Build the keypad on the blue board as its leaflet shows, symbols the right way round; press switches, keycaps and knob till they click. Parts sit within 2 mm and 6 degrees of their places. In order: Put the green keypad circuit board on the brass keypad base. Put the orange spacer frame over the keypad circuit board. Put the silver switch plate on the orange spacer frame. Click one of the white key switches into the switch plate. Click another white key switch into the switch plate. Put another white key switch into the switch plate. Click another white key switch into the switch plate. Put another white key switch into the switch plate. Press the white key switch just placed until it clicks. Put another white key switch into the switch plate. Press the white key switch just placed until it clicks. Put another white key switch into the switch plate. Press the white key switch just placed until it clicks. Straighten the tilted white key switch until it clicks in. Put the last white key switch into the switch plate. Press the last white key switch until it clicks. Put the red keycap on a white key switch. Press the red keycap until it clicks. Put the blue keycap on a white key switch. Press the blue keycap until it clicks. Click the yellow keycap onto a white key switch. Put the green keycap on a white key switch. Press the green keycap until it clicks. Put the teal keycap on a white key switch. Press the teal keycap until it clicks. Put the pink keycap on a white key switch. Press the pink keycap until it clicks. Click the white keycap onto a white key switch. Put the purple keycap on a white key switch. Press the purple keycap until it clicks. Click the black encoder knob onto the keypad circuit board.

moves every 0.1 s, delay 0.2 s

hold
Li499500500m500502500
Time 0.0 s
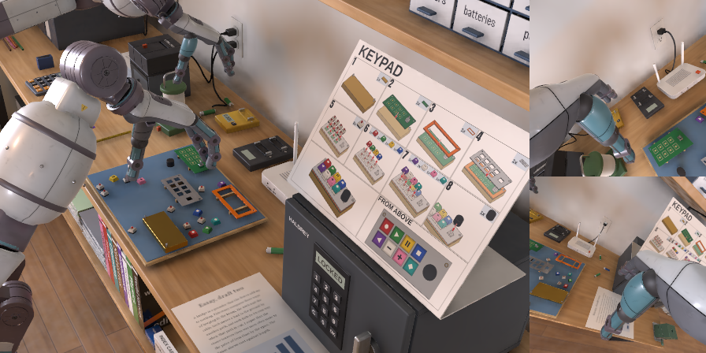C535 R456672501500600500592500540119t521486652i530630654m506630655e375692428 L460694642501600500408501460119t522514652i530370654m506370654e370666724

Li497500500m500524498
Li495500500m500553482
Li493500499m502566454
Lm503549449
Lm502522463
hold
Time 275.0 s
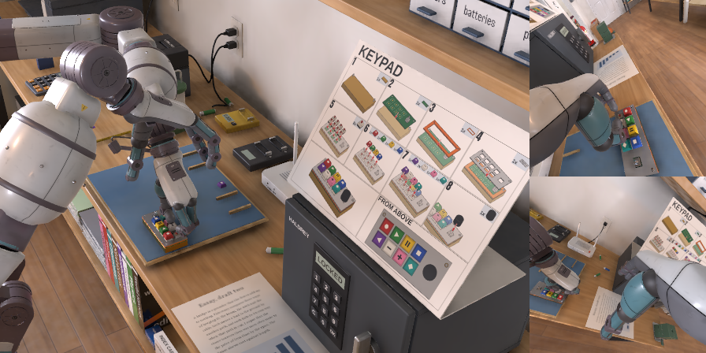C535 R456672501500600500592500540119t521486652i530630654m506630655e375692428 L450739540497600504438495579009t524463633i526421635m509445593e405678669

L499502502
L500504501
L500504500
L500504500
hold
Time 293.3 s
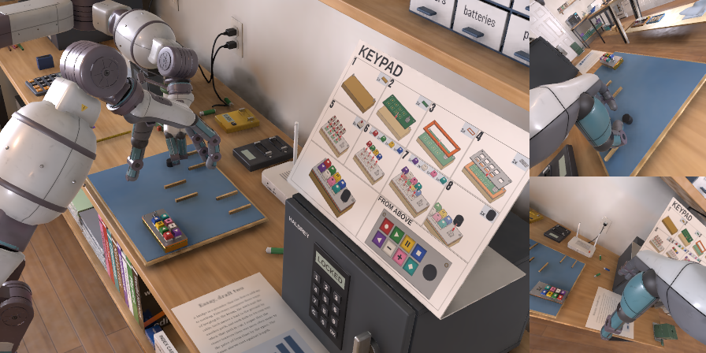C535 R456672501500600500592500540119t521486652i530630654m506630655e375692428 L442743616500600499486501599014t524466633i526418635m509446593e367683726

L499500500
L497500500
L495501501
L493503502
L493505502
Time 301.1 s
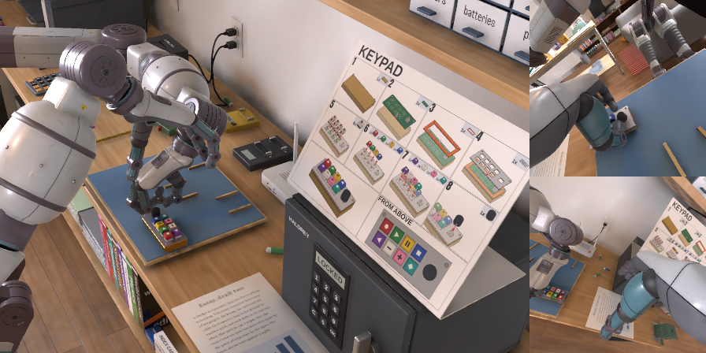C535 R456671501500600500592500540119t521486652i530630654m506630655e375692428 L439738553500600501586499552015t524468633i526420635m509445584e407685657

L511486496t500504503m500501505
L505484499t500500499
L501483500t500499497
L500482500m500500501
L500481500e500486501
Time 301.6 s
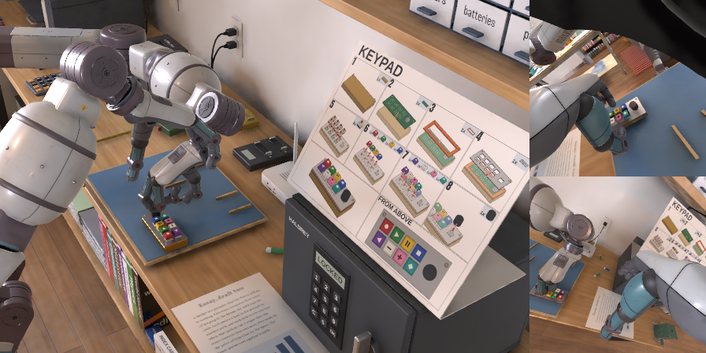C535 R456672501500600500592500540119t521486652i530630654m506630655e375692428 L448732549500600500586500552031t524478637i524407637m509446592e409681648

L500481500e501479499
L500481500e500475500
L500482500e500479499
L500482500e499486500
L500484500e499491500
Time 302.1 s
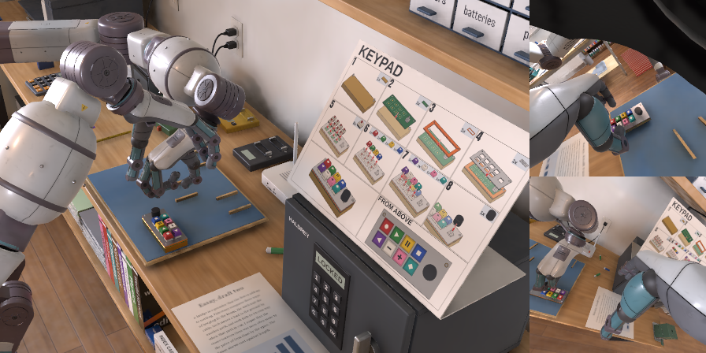C535 R456672501500600500592500540119t521486652i530630654m506630655e375692428 L448721550500600500586500552030t524477635i524407637m509446593e409670649

L501486500
L501488500
L500490500
L500493500
L500495500
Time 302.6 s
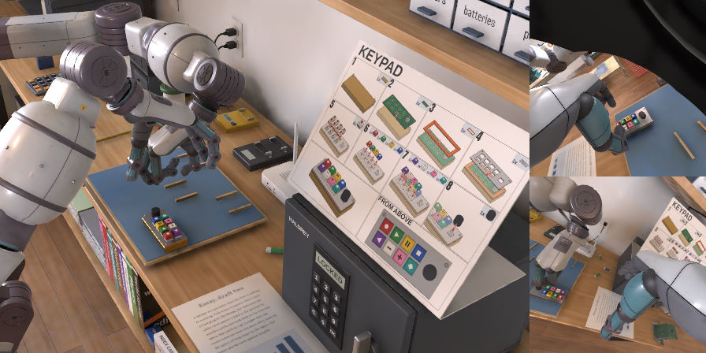C535 R456672501500600500592500540119t521486652i530630654m506630655e375692428 L448713549500600500586500552030t524477635i524407637m509446593e408667648

hold
hold
hold
hold
hold
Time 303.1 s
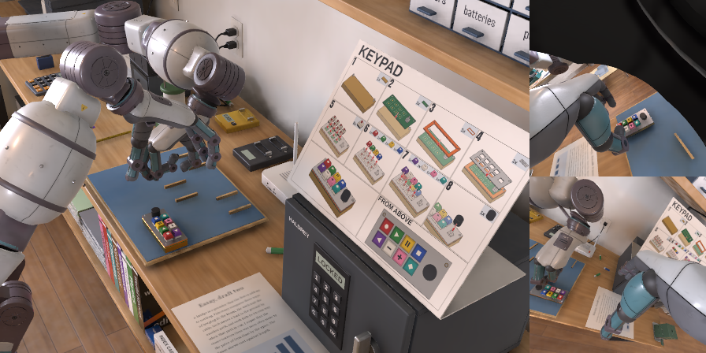C535 R456672501500600500592500540119t521486652i530630654m506630655e375692428 L448711549500600500586500552030t524477635i524407637m509446593e408666648

hold
hold
hold
hold
hold
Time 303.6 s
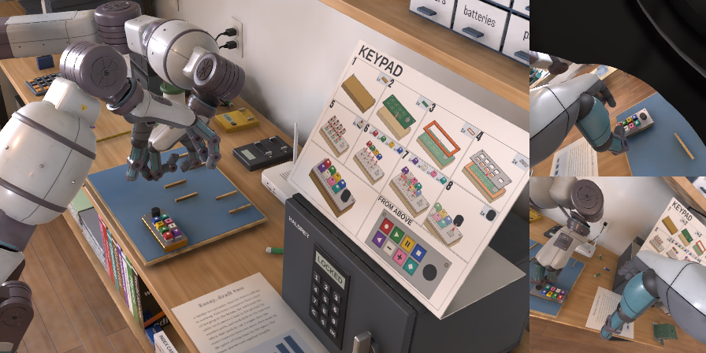C535 R456672501500600500592500540119t521486652i530630654m506630655e375692428 L448711549500600500586500552030t524477635i524407637m509446593e408666648

done
